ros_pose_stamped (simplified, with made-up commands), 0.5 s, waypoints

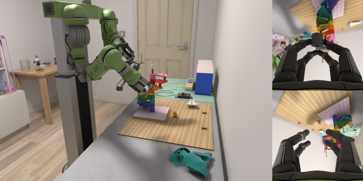R 497 -283 1013, 41 58 -71, -82 57 0, 44, tips 18 -30 147, 18 30 146, -18 29 146, -18 -30 147. L 354 -109 1120, 63 -29 -72, 42 91 0, 23, tips 19 18 146, 18 -21 146, -18 -5 146, -18 5 146. Base. Camera 762 -1156 1310, -32 89 -31, 94 33 -1
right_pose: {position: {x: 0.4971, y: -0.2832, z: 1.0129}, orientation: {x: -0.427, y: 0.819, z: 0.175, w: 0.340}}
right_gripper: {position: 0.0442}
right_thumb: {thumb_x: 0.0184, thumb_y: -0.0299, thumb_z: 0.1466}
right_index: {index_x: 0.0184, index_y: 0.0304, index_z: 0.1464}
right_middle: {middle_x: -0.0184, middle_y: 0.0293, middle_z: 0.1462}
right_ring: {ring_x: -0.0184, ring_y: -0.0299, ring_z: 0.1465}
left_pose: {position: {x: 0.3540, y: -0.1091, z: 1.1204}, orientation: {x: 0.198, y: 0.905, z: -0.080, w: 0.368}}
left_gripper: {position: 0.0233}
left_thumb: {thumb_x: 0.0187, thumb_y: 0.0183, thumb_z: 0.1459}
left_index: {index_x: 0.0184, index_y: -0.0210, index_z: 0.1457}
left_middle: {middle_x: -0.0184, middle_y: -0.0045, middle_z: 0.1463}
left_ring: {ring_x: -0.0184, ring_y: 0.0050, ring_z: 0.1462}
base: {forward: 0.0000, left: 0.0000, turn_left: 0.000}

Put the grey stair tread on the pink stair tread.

right_pose: {position: {x: 0.4977, y: -0.2840, z: 1.0121}, orientation: {x: -0.427, y: 0.819, z: 0.175, w: 0.340}}
right_gripper: {position: 0.0440}
right_thumb: {thumb_x: 0.0184, thumb_y: -0.0301, thumb_z: 0.1466}
right_index: {index_x: 0.0184, index_y: 0.0308, index_z: 0.1467}
right_middle: {middle_x: -0.0184, middle_y: 0.0294, middle_z: 0.1461}
right_ring: {ring_x: -0.0184, ring_y: -0.0296, ring_z: 0.1465}
left_pose: {position: {x: 0.4629, y: -0.0817, z: 1.1748}, orientation: {x: 0.007, y: 0.927, z: -0.001, w: 0.376}}
left_gripper: {position: 0.0088}
left_thumb: {thumb_x: 0.0186, thumb_y: -0.0037, thumb_z: 0.1360}
left_index: {index_x: 0.0184, index_y: 0.0106, index_z: 0.1302}
left_middle: {middle_x: -0.0184, middle_y: 0.0280, middle_z: 0.1242}
left_ring: {ring_x: -0.0184, ring_y: -0.0277, ring_z: 0.1247}
base: {forward: 0.0000, left: 0.0004, turn_left: 0.000}
